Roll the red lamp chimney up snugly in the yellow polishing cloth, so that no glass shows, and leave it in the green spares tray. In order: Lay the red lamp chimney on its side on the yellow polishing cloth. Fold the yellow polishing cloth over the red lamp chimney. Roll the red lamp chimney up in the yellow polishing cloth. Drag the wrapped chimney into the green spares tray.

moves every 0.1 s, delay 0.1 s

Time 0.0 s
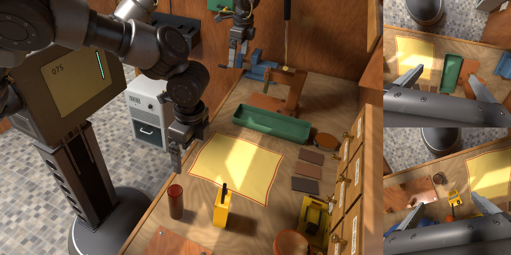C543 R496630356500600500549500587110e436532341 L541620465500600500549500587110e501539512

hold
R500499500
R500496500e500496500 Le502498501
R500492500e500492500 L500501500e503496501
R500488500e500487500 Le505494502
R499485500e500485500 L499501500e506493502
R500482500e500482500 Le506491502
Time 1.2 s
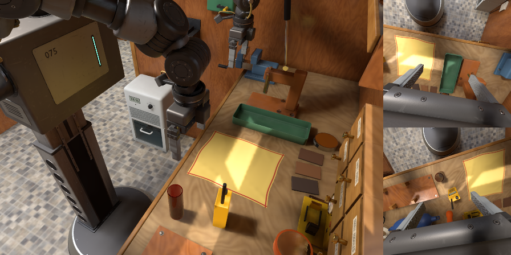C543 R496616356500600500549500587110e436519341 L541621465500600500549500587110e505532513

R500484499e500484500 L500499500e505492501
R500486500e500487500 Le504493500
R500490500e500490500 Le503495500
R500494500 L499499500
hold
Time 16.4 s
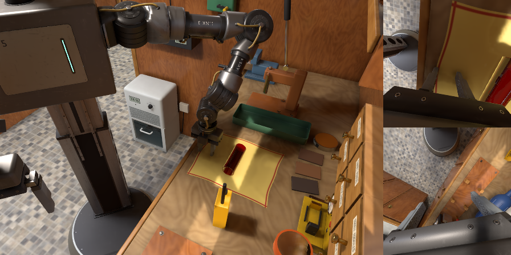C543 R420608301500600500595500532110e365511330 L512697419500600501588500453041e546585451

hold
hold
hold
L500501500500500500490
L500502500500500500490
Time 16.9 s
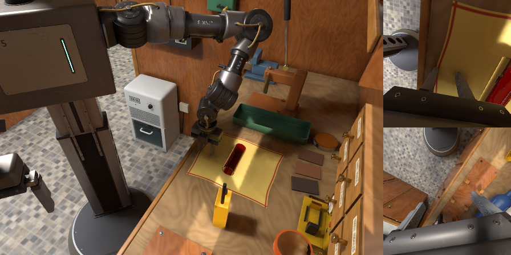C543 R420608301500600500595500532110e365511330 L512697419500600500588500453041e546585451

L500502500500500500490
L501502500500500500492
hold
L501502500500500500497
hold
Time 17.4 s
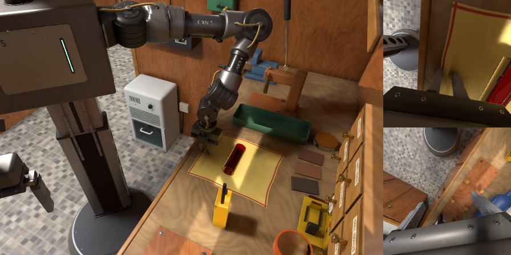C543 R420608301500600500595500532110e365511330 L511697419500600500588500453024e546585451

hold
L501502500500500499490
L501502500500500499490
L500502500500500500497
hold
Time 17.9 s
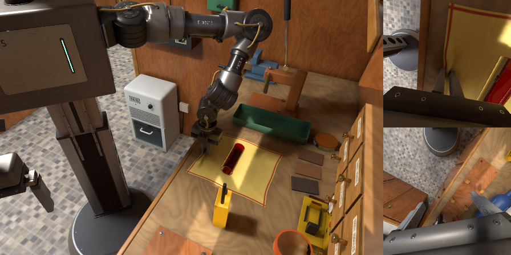C543 R420608301500600500595500532110e365511330 L511697419500600500588500453012e546585451

hold
hold
L500502500500500500497
hold
L500502501500500500505
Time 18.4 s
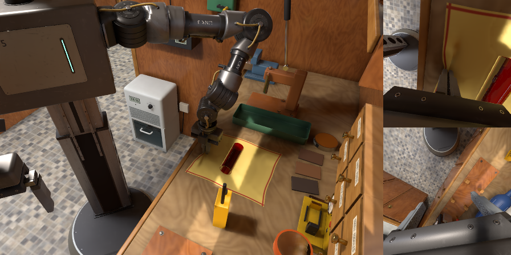C543 R420608301500600500595500532110e365511330 L512697419500600500588500453002e546585451

hold
L500502501500500500495
hold
hold
hold
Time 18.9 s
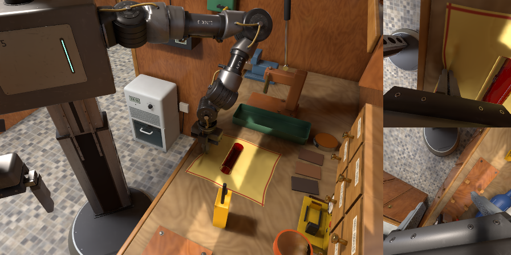C543 R420608301500600500595500532110e365511330 L511697419500600499588500453002e546585452

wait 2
L503491499
L506480498
L510470496
L513466494
L518466491
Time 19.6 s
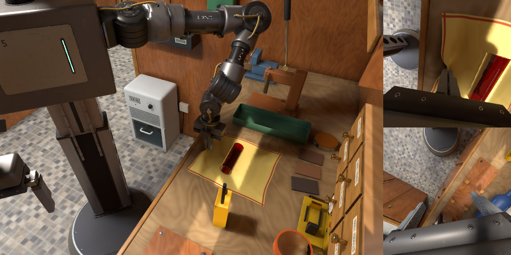C543 R420608301500600500595500532110e365511330 L515689418500600499588500453002e545582456

L522469488
L527475485
L531481484
L533490483
L535498481
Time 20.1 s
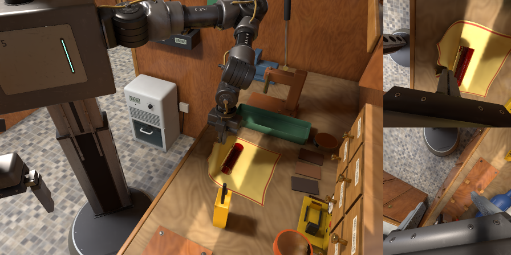C543 R420608301500600500595500532110e365511331 L527675411500600499588500453002e544577463

L534507481
L532515483
L529521484
L528524485
L523527488
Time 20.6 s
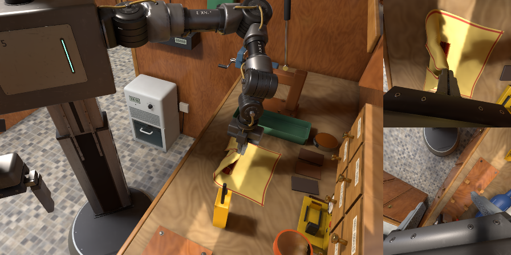C543 R420608301500600500595500532110e365511330 L544682402499600500588501453002e546579455

L518530491
L510529495
L504524498500500499514
L501514500
L502505499
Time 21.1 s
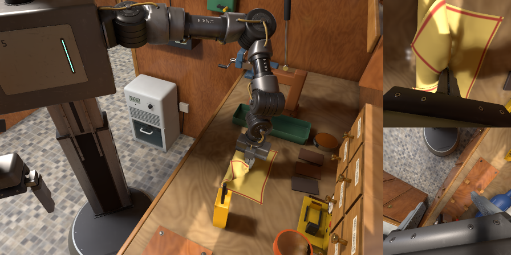C543 R420608301500600500595500532110e365511330 L551696399500600500588500453002e547584445

L506500497
L510499494
L515496491
L518491490
L514475493
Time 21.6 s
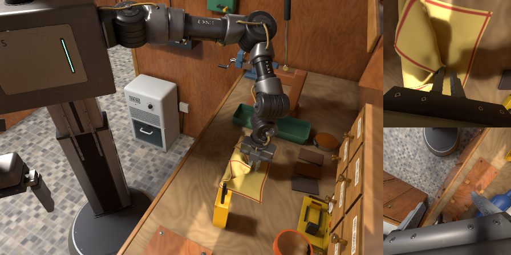C543 R420608301500600500595500532110e365511330 L556695396500600500588500453016e548585442

L503462498500500500508
L484464509
L466475518
L455488524
L454498524
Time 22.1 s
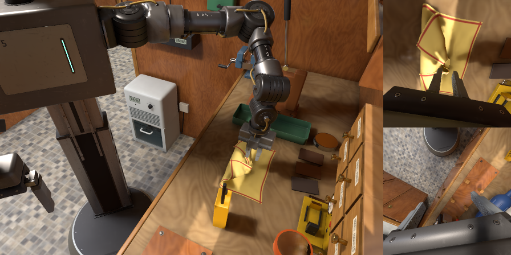C543 R420608301500600500595500532110e365511330 L549681399500600500588499453024e547580450

L464508519
L477514512
L489514506
L496510502
L499506500
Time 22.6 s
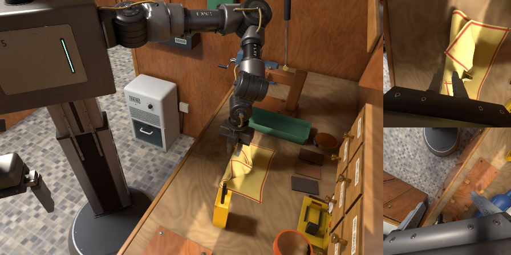C543 R420608301500600500595500532110e365511330 L536685406500600500588500453024e546580455

L500502500
hold
hold
hold
L500500500
hold
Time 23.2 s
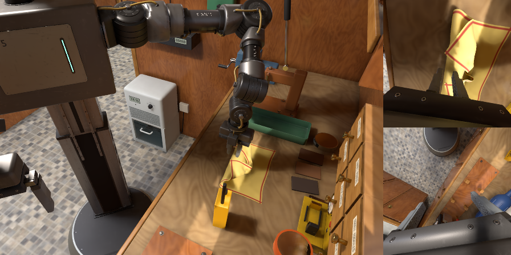C543 R420608301500600500595500532110e365511330 L536686406500600500588500453024e546580455

L501500500
L507501496
L513501493
L517502491
L518502490
L518503491
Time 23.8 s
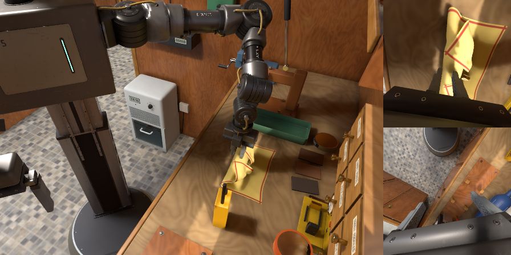C543 R420608301500600500595500532110e365511330 L540686405500600500588500453024e546581453

L517502491
L517500491
L517499491
L518499491
L518500490
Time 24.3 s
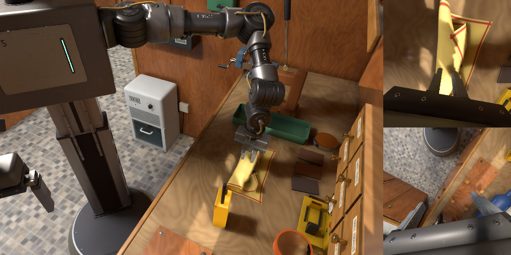C543 R420608301500600500595500532110e365511330 L549686400500600500588500453024e547582449

L518501490
L518502490
L518504490
L516504491
L511497494
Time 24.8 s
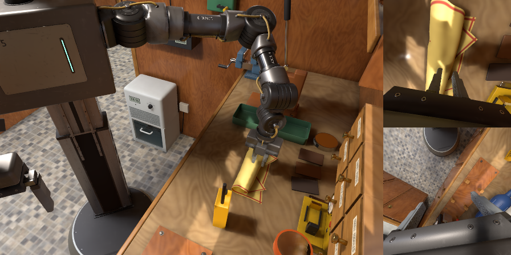C543 R420608301500600500595500532110e365511330 L558686395500600500588501453024e548583444

L502489499
L489485506
L476486513
L468491517
L467497518
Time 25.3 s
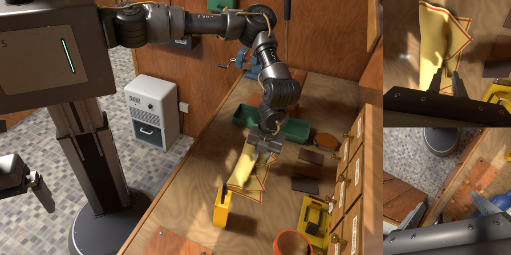C543 R420609301500600500595500532110e365511330 L558682395500600500588500453024e547581447

L473501514
L482502510
L491501504
L497500501
hold
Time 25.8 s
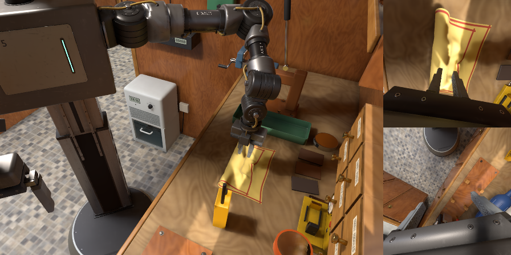C543 R420608301500600500595500532110e365511330 L545681402500600500588500453024e546580454

hold
hold
hold
L492501504
L483501509
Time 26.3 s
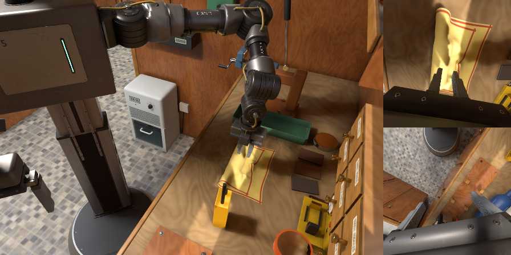C543 R420608301500600500595500532110e365511330 L545681402500600500588500453024e546580454

L473501515
L467503518
L469509516
L475517513
L487524506
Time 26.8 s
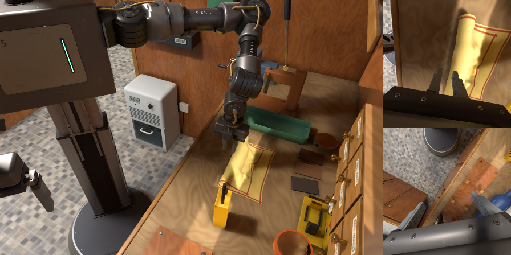C543 R420608301500600500595500532110e365511330 L532683409500600500588500453024e545579457

L497527502
L501524500
L501518500
L504506498
L506496497
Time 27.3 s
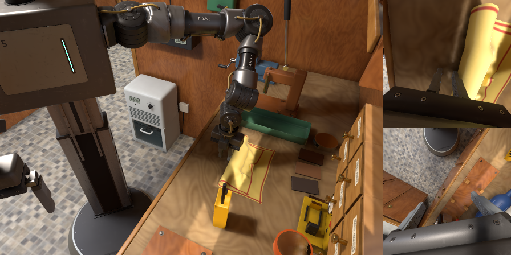C543 R420608301500600500595500532110e365511330 L530695410500600500588500453024e546583453

L508490495
L508490495
L509491495
L510491495
L511491494
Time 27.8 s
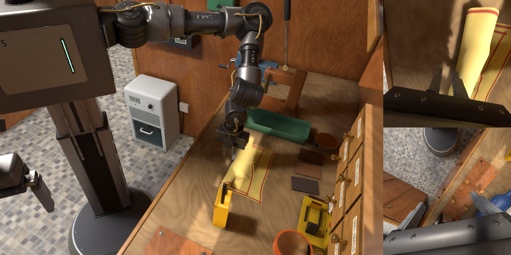C543 R420608301500600500595500532110e365511330 L533691408500600500588500453024e546582453

L512491494
L512493494
L513494493
L513495493
L514496492
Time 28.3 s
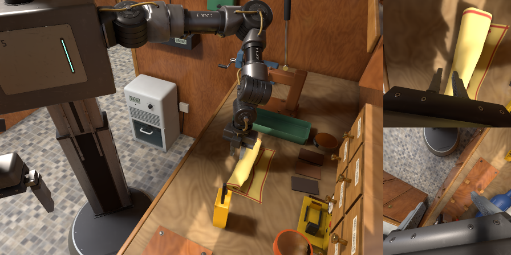C543 R420608301500600500595500532110e365511330 L539687405500600500588500453024e546581453

L514497492
L515498492
L514500492
L511501494
L506501496
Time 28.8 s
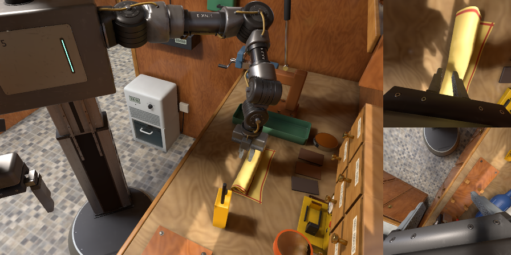C543 R420608301500600500595500532110e365511330 L547686401500600500588500453024e547581451

L502501499
hold
hold
L505501498
L511501495
L514502493
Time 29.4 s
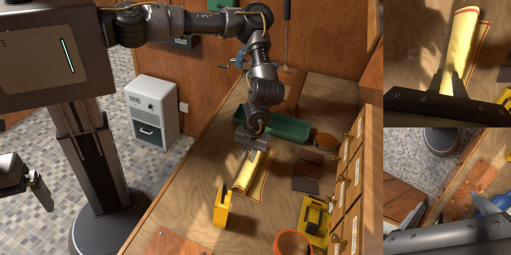C543 R420608301500600500595500532110e365511330 L548686400500600500588500453024e547582450

L515503492
L515503492e502500490
L515503492e502499488
L515501492
L514500492
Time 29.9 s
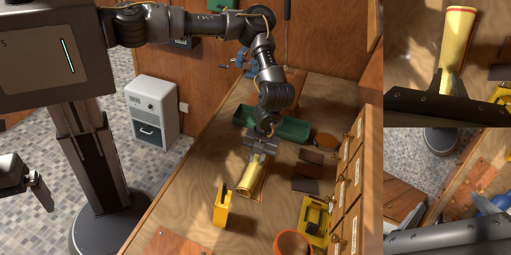C543 R420608301500600500595500532110e365511330 L557686396500600500588500453024e548582446

L514500493
L514500493
L514500493
L513500493
L512500494
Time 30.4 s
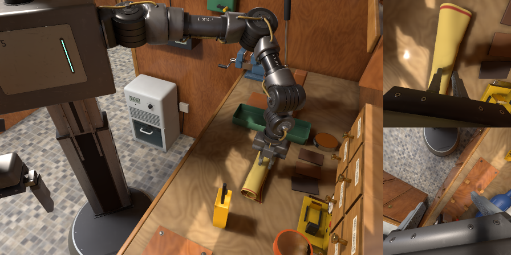C543 R420608301500600500595500532110e365511331 L563686392500600500588500453024e548583441

L511498494
L508494496
L503491498
L494490503
L485491508
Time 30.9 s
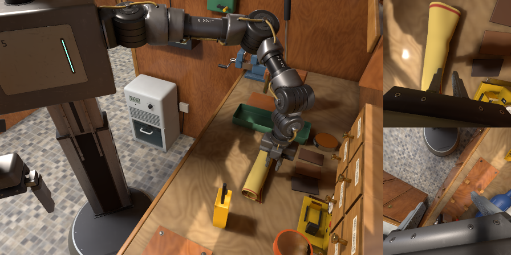C543 R420608301500600500595500532110e365511331 L568684390500600500588500453024e548583438

L475495514
L469498517
L468501517
L472501514
L483501509
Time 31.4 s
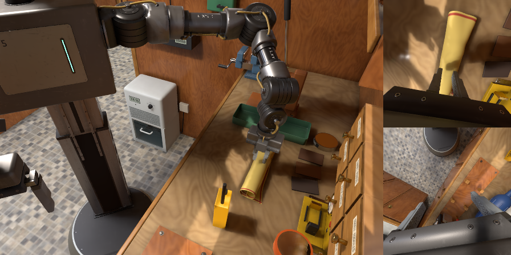C543 R420608301500600500595500532110e365511330 L556682396501600500588499453024e547581447

hold
hold
hold
L493501503
L486502507
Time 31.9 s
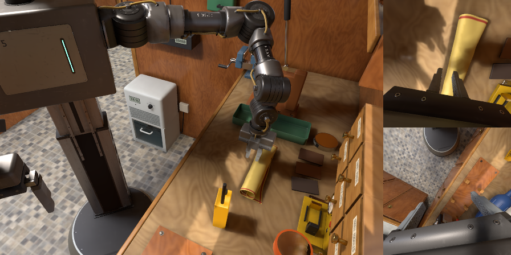C543 R420608301500600500595500532110e365511331 L552682398500600500588500453024e547581450

L485510508
L489519506
L494525503
L499526501
L501523499
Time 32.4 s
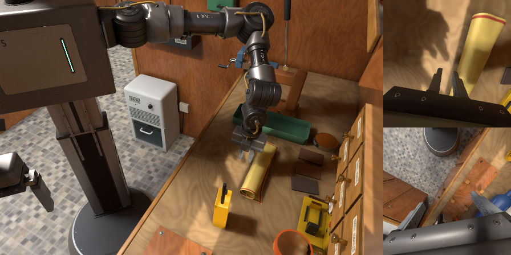C543 R420608301500600500595500532110e365511331 L546689401500600500588500453024e547582449

L501516499
L504505498
L507494496
L509489494
L510488495
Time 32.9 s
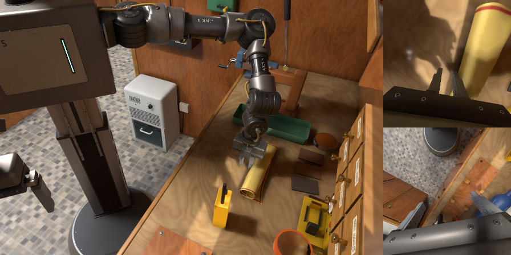C543 R420608301500600500595500532110e365511330 L548695400500600500588500453024e547584446

L510489494
L511489494
L511491494
L512491494
L512492493
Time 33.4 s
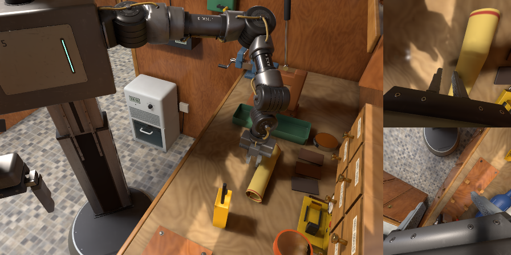C543 R420608301500600500595500532110e365511331 L554689397500600500588500453024e547583446

L513494493
L513495492
L515496492
L515497492
L515498492
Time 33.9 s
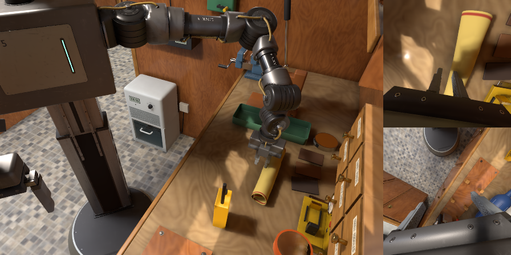C543 R420608301500600500595500532110e365511331 L561686393500600500588500453024e548583443

L513496494
L509494495500500500540
L507491495502500498540
L505489495505500497540
L503492494510500495538e501497473
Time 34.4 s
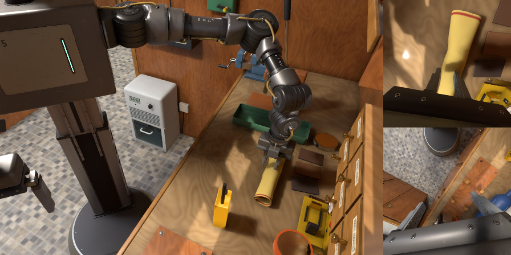C543 R420608301500600500595500532110e365511331 L567683390501600501588500453038e548583439

L502497492513499493500e500500463
L501500491515500491500
L500501492516500492500
L500500494513500494500e495503459
L500499496509500495500e495498472
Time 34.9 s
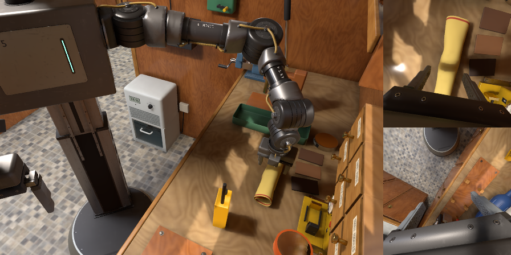C543 R420608301500600500595500532110e365511331 L568682387512597522588500453076e548584421

hold
L500499500
hold
hold
hold
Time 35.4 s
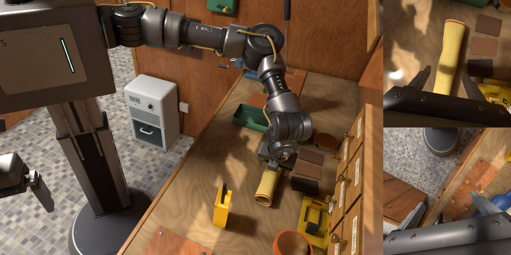C543 R420608301500600500595500532110e365511330 L568681386516594530588500453076e546584414

hold
hold
L499499500
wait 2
L500500499
hold
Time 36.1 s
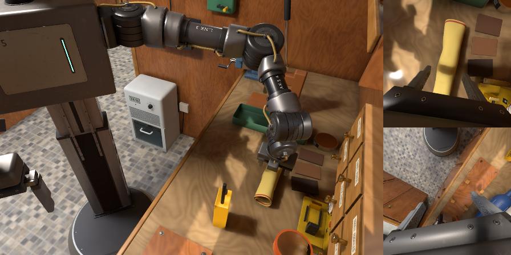C543 R420608301500600500595500532110e365511330 L568681386516594530588500453076e546584414

hold
L501508503
L503517506e499504498
L504523508
L504525507
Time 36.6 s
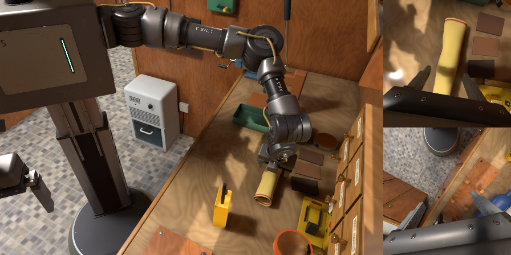C543 R420608301500600500595500532110e365511330 L569685386516594530588500453076e546585413

L504523507
L504519507
L502510504
hold
L500500500
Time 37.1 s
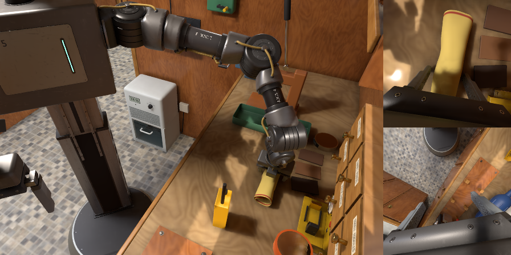C543 R420608301500600500595500532110e365511330 L570695390516594530588500453076e545590412

L500500500500500500468
hold
hold
hold
hold
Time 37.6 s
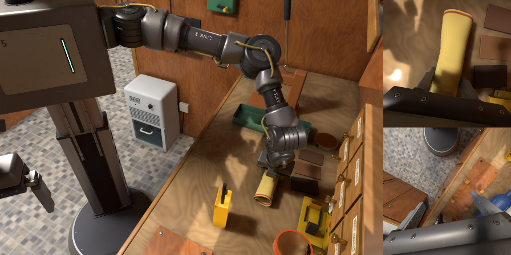C543 R420608301500600500595500532110e365511330 L571695389516594530588500453048e545590412

hold
L500498500
L500491500
L500482500
L499473500
L499468501
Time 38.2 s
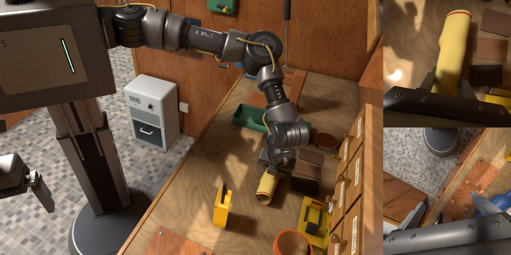C543 R420608301500600500595500532110e365511330 L571691389516594530588500453047e546588413

L499471500
L500479500
L500489500
hold
hold
